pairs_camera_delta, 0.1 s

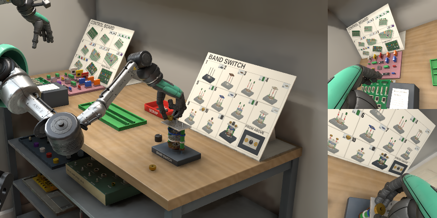R 20 21 1544, -2 94 34, 97 -6 22, 16, tips 13 31 124, 24 61 125, 6 63 125, -10 40 62, -21 39 56. L -482 -264 1868, -1 94 34, -32 32 -89, 96, tips 15 12 123, 21 -106 124, 4 -106 125, -13 -107 122, -28 -104 102. Base. Camera 1525, 1 -94 -34

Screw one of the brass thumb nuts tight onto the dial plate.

R: position x=-1 y=+0 z=-1 rotation rx=+0.2 ry=-26.8 rz=-9.8 grip=+3 thumb thumb_x=+1 thumb_y=-2 thumb_z=+0 index index_x=+0 index_y=+2 index_z=+0 middle middle_x=+0 middle_y=+2 middle_z=+0 ring ring_x=+0 ring_y=+0 ring_z=+0 little little_x=+0 little_y=+0 little_z=+1 | L: position x=+0 y=+0 z=+0 | base forward=+0 left=+0 turn_left=+0.0
